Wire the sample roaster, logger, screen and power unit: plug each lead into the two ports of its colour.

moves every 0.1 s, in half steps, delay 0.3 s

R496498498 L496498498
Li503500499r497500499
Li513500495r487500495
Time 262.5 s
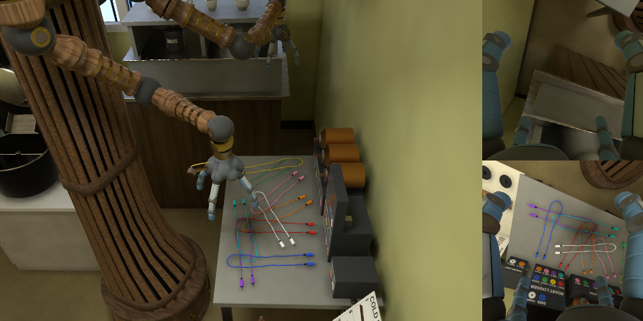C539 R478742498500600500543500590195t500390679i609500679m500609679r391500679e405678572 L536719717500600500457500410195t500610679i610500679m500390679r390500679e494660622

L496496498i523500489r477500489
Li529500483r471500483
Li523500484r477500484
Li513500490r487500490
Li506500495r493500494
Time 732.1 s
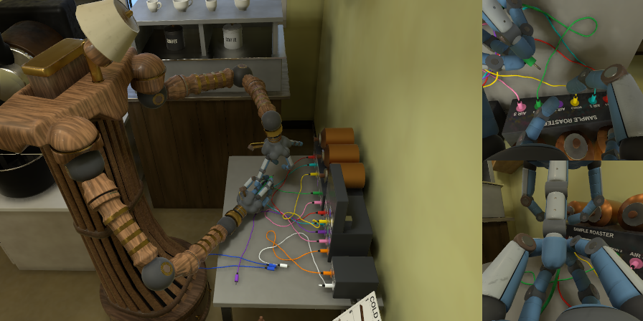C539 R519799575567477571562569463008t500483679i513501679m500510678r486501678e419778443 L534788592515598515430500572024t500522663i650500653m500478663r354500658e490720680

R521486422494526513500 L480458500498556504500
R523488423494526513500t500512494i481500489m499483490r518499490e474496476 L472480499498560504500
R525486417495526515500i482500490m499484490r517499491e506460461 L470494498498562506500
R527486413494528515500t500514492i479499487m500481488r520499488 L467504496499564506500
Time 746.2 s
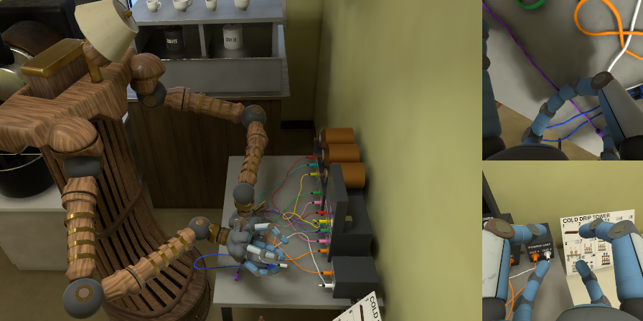C539 R522768453594518472468570436075t500452679i548500679m500547679r452500679e380744402 L493823512500600500600500494000t500507662i631500668m500492662r369500669e503738614

L491492586i491500504r509500504
L491496587i493500504r507500503
L489498587i495500502r505500502
L489498587
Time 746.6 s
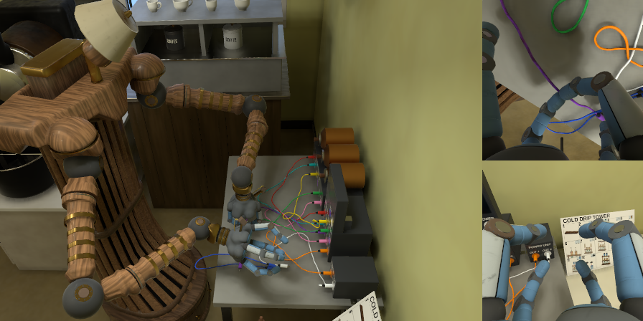C539 R522768453594518472468570436075t500452679i548500679m500547679r452500679e380744402 L492815526501600499600499494000t500507662i622500674m500492662r378500674e505733627

L491498586e485490576
L493496582e484486573
L492498575
L491498555
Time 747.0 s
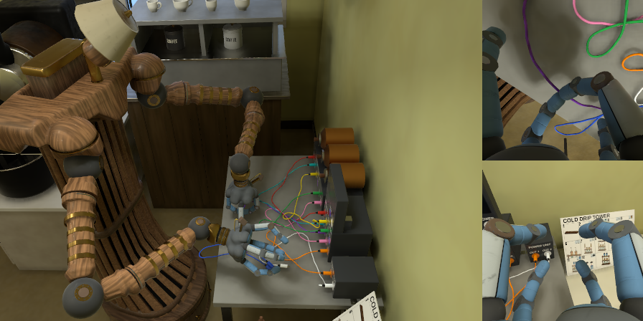C539 R522768453594518472468570436075t500452679i548500679m500547679r452500679e379744402 L490815545500600499600500494000t500507662i616500677m500492662r384500677e502733646

L495498537
R497498501
L498500506
hold
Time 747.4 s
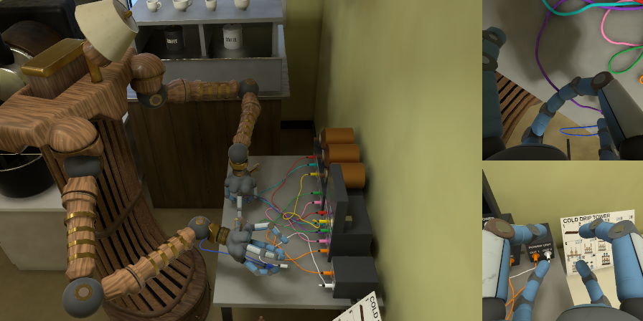C539 R522768453594518472468570436075t500452679i548500679m500547679r452500679e379744402 L488815558500600499600500494000t500507662i616500677m500492662r385500677e498731661

hold
hold
hold
L499504508
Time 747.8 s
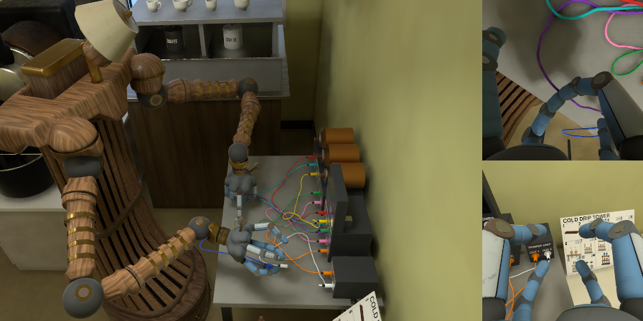C539 R522768453594518472468570436075t500452679i548500679m500547679r452500679e379744402 L488815560500600500600500494000t500507662i616500677m500492662r385500677e497730663

L498512519
L498522536
L496530550
L495536557
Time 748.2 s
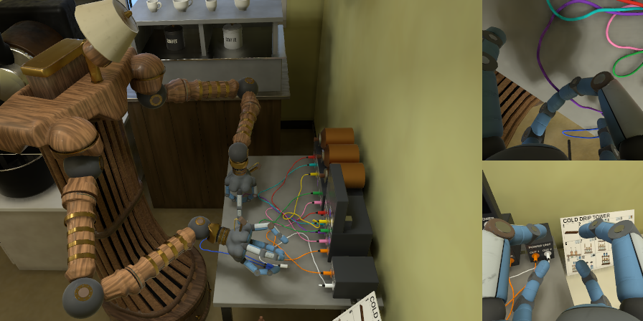C539 R522768453594518472468570436075t500452679i548500679m500547679r452500679e379744402 L488816561500600500600500494000t500507662i616500677m500492662r385500677e497730664

L494536554
L495526541
L496514524
L499506513
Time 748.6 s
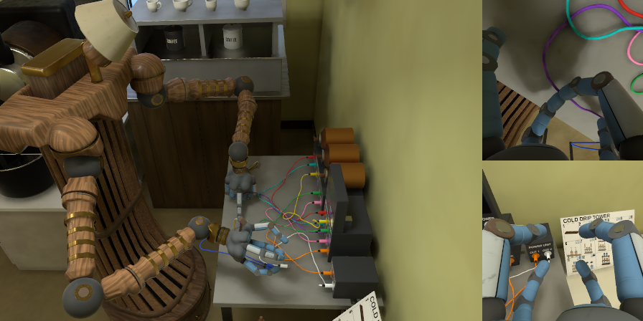C539 R522768453594518472468570436075t500452679i548500679m500547679r452500679e379744402 L488823571500600499600500494000t500507662i616500677m500492662r385500677e492733673

hold
hold
hold
hold
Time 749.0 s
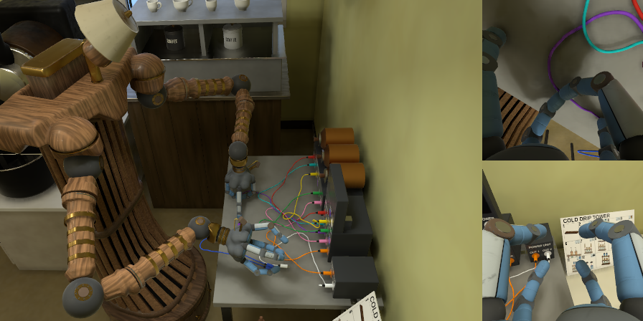C539 R522768453594518472468570436075t500452679i548500679m500547679r452500679e379744402 L487826576500600499600500494000t500507662i616500677m500492662r385500677e488734679

hold
L498500499
hold
hold
